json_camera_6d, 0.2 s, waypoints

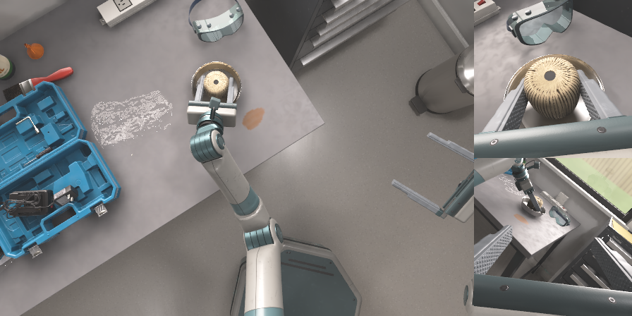R 430 9 829, -82 -53 22, 44 -82 -36, 128. L -59 -225 1014, 5 -75 65, 100 7 -1, 71. Camera 1800, 0 -8 -100
{"right": {"position": [0.430, 0.009, 0.829], "rotation": [-0.374, 0.200, -0.905, 0.438, -0.822, -0.363], "gripper": 0.128}, "left": {"position": [-0.059, -0.225, 1.014], "rotation": [0.040, -0.652, -0.757, 0.998, 0.068, -0.005], "gripper": 0.071}}

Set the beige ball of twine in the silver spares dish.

{"right": {"position": [0.430, 0.008, 0.829], "rotation": [-0.374, 0.201, -0.905, 0.438, -0.822, -0.364], "gripper": 0.128}, "left": {"position": [-0.059, -0.224, 1.015], "rotation": [0.042, -0.655, -0.754, 0.998, 0.069, -0.004], "gripper": 0.062}}
